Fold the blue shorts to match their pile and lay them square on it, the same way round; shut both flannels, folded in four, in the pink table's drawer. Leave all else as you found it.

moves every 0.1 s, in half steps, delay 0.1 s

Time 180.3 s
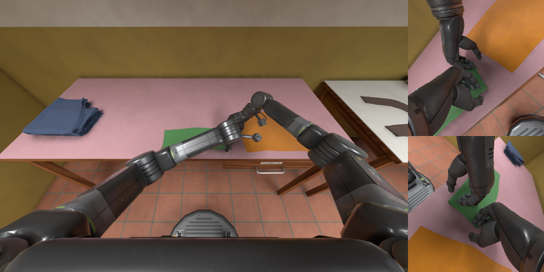C553 R539645364510600500400510499023t515528624i521565626m504566625r488566622l473568610e593587300 L527643341497599486484486402022t515472625i521435625m504434625r487434622l472432609e451606296 E500552

hold
hold
R498502496 L498500498
Rm500501500
hold
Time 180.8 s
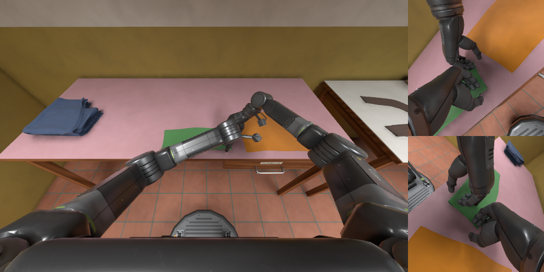C553 R539645364510600500400510499023t515528624i521566625m504566625r488566622l473568610e593587300 L527644341497599486484486402022t515472625i521435625m504434625r487434622l472432609e451606296 E500552

hold
R500504498i501503501
L500498496
L500500492
R498502496 L500500490
L498500492
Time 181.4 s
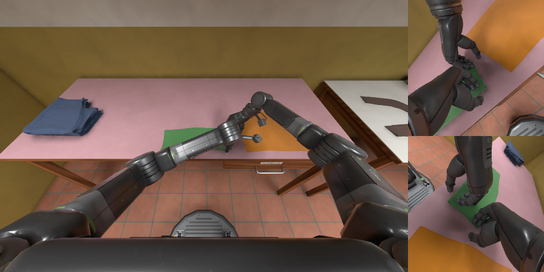C553 R539645364510600500400510499023t515528624i521566625m504566625r488566622l473568610e593587300 L527644340497599486484486402022t515472625i521435625m504434625r487434622l472432609e451607295 E500552

R498504496i500503501 L498500492
L498500490
Ri500504502 L500498490
L500498492
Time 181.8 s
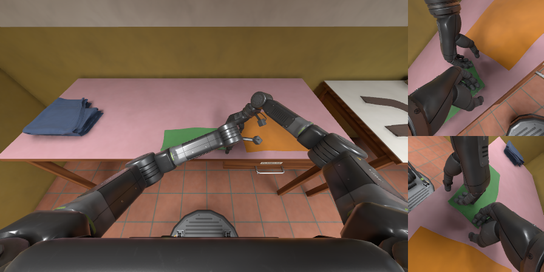C553 R539645364510600500400510499023t515528624i521565626m504566625r488566622l473568610e593587300 L528644339497599486484486402022t515472625i521435625m504434625r487434622l472432609e451607295 E500552

L500498492
L498500490
R500504498 L498500490
L498500492
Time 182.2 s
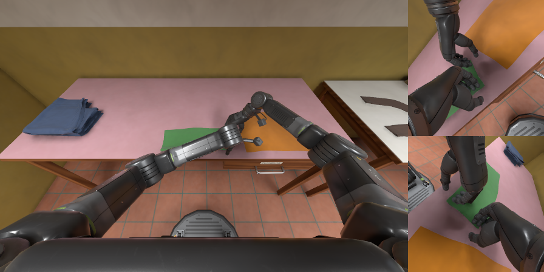C553 R539645364510600500400510499023t515528624i521565626m504566625r488566622l473568610e593587300 L528644337497599486484486402022t515472625i521435625m504434625r487434622l472432609e451608294 E500552

Ri500505500 L500498492
L500498492
L500498490
R498502496 L498500490
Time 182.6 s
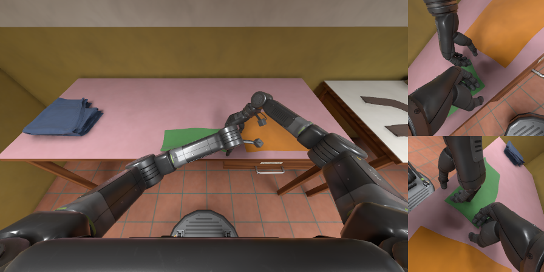C553 R539645364510600500400510499023t515528624i521566625m504566625r488566622l473568610e593587300 L528644336497599486484486402022t515472625i521435625m504434625r487434622l472432609e451609294 E500552

L498498490
L498498492
R498504498i500504501 L500500494
hold
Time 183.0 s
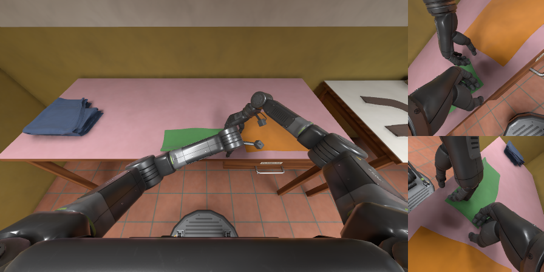C553 R539645364510600500400510499023t515528624i521566625m504566625r488566622l473568610e593587300 L528645334497599486484486402022t515472625i521435625m504434625r487434622l472432609e451609293 E500552

hold
Ri500504501
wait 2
L498492498i500499500
L498488500e497488512
Rm500499500 L498486506e495480520
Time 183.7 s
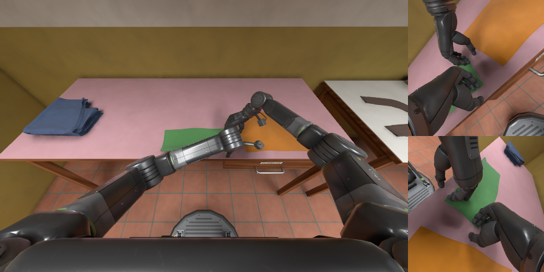C553 R539645364510600500400510499023t515528624i521566625m504566625r488566622l473568610e593587300 L528644334497599486484486402023t515472625i521434625m504434625r487434622l472432609e451608294 E500552

L497490514e497478520
L497494520e499484514
L497498520i500501500
Rm500501500 L499504514
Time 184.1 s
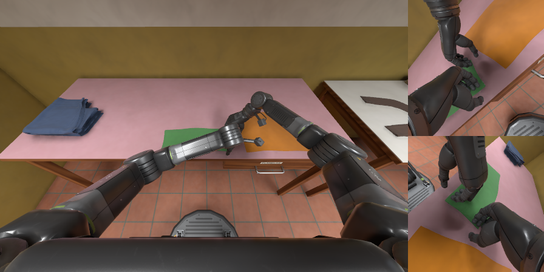C553 R539645364510600500400510499023t515528624i521566625m504565625r488566622l473568610e593587300 L528643338497599486484486402023t515472625i521434625m504434625r487434622l472432609e450605297 E500552

L498506510
R500502498 L498506504
L498506500
hold
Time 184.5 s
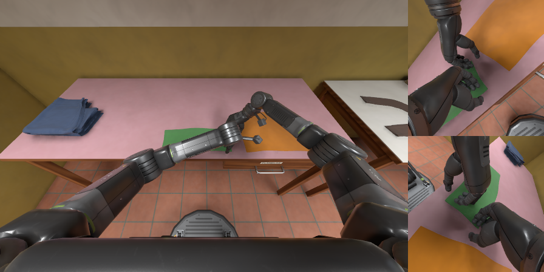C553 R539645364510600500400510499023t515528624i521566625m504566625r488566622l473568610e593587300 L528644339497599486484486402022t515472625i521435625m504434625r487434622l472432609e450605297 E500552

hold
Ri500503501
Li500499500
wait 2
Ri500503501 L498500500
L498502500
hold
L498502498
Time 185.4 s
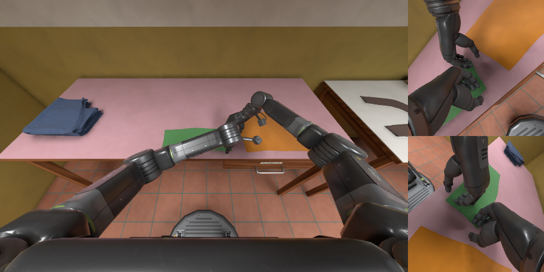C553 R539645364510600500400510499023t515528624i521566626m504566625r488566622l473568610e593587300 L528645340497599487484486402022t515472625i521435625m504434625r487434622l472432609e450605297 E500552

hold
hold
Li501498501
hold
hold
Li500497501
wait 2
L498500496
L500500494
L500500492i500497501
Ri500503500 L500500490
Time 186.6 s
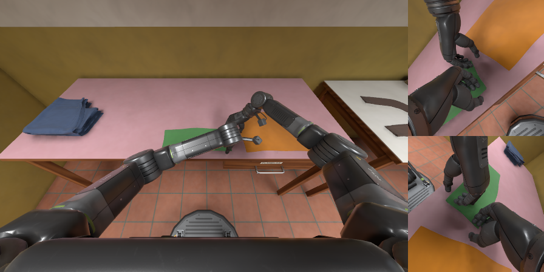C553 R540645364510600500400510499023t515528624i521566626m504566625r488566622l473568610e593587300 L528644339497599487484486402023t515472625i521434626m504434625r487434622l472432609e450605297 E500552

L497502488
L497502488i500499500
L497500488
Ri500502501 L499500488i500501499
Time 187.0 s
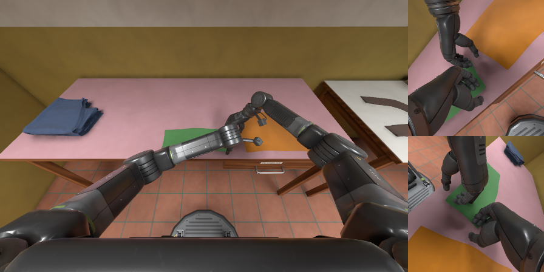C553 R540645364510600500400510499023t515528624i521566625m504566625r488566622l473568610e593587300 L528644338497599487484487402024t515472625i521431626m504434625r487434622l472432609e450606297 E500552

L500500490i500503499
L500500490i500503499
L498500490i500503500
L498498490i500503500
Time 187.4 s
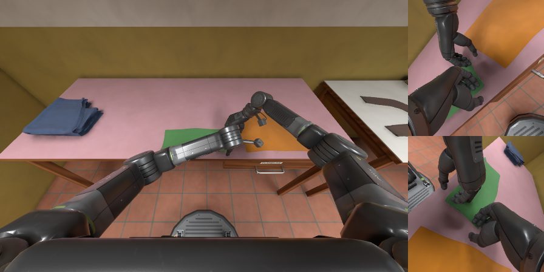C553 R539645364510600500400510499023t515528624i521566625m504566625r488566622l473568610e593587300 L528644336497599486484486402023t515472625i521433625m504434625r487434622l472432609e450606296 E500552

L498498490
R500504498 L500500490
L500498492
L500498492
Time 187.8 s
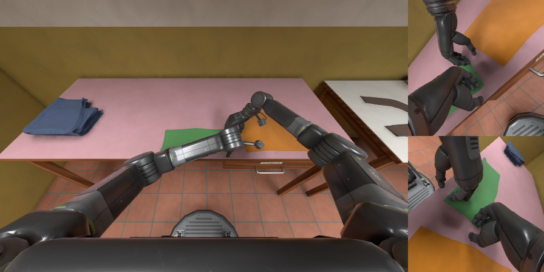C553 R539645364510600500400510499023t515528624i521566625m504566625r488566622l473568610e593587300 L528644334497599486484486402022t515472625i521435626m504434625r487434622l472432609e450607296 E500552

L498500492
L498500492i500499500
L498500492
hold
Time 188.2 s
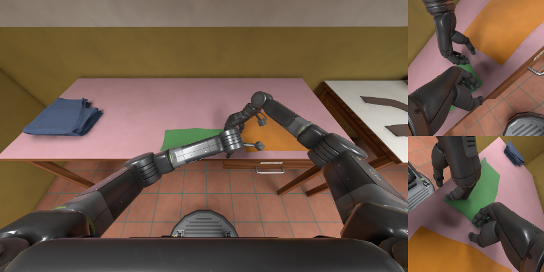C553 R539645364510600500400510499023t515528624i521566625m504566625r488566622l473568610e593587300 L528645333497599486484486402023t515472625i521434626m504434625r487434622l472432609e450607295 E500552

hold
hold
R500490498502500498500t500494500i499508500m500505500r500506500l500506500 L498488498t500505499i500495499m500495500r500494500l500494500
R500476496t500489500i499516500m500511500r500510500l500511500 L496474498t500511500i500488499m500489500r500490500l500489500
R502460496502506498500t500484500i499521499m500515500r500511500l500514500 L494458498500498498500t500516500i500483500m500485500r501489500l500485500
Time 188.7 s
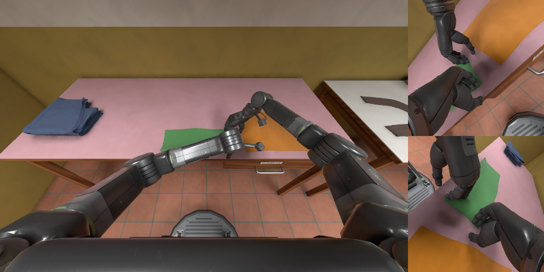C553 R540644364510599500401510499030t515525625i521571626m504569625r487570622l473572610e594587300 L528643333497599486484486402028t515474624i521431625m504431625r487431622l472429609e450607295 E500552

R504452496502514500500t500483500i500516499m500517500r500513500l500517499 L486452499502498498500t500518500i500483500m500483500r500487500l500484499
R506448492502524502500t500485500i501510500m500514500r500514500l500513498 L468450502504496498500t500515500i500487500m500486500r500486500l501489499
R507448488500532502500r500512499 L448450504506494500500i500493500m500491500r500488499l501494499
R511452483500538504500l500502499 L430454507506492500500
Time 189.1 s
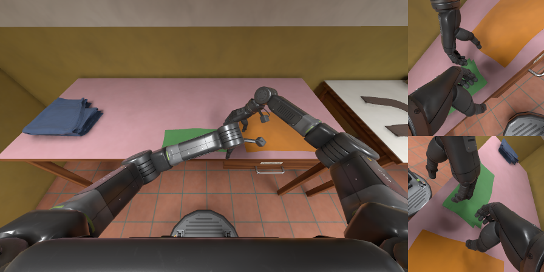C553 R541635363510600500401510511069t515505625i521591625m504589625r487587622l473590609e600584297 L524634333498599488486488402068t515495625i521411625m504412625r487414622l472410609e445605297 E500552

R513458483502540504500 L418460510506494500500e430488509
R513466479502540504500r500501500 L408466510506494498500r500499500e413472516
R511470479500538504500 L408472510506494498500e410472512
R513478481500538504500 L412478510504494500500e420482502
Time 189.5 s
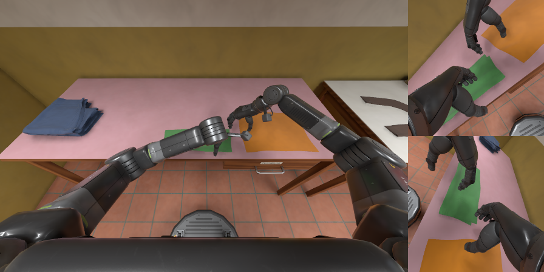C553 R544628360507600499407507537073t515503625i521591625m504590625r487591621l473589609e609582291 L508627334499600493490493401072t515497624i521409625m504410625r488409621l473409608e429602298 E500552

R513482481502538502500 L418482512504496500500e430490491
R513486481502538502500 L424486512502496500500e433490487
R513486481502540502500 L424488512502496500500
R511488483502540500500 L426488511502496500500
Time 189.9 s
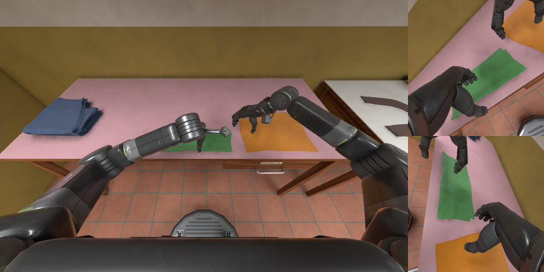C553 R547624356504600498421505561073t515503625i521591625m504590625r487591621l473589609e615581284 L492624336500600495494495400073t515497624i521409625m504409625r488409621l473409608e415600295 E500552

R511488483502540500500e519488479 L425488514
R511490481500538502500 L425490514502496500500
R513490481502538502500 L425492514
R513490481502540500500 L425492514502496500500
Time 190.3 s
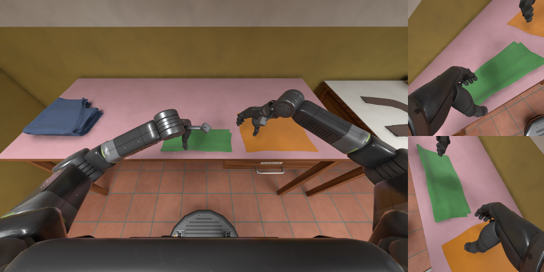C553 R550623353503600498440504580073t515503625i521591625m504590625r487591621l473589609e619579280 L477622338500600497496497400073t515497624i521409625m504409625r488409621l473409608e403597289 E500552

R513490481502540500500 L425492514
R513492481502538502500 L425492514502496500500
R513494481502538502500 L425494516
R511492481502540500500 L427494515502498500500
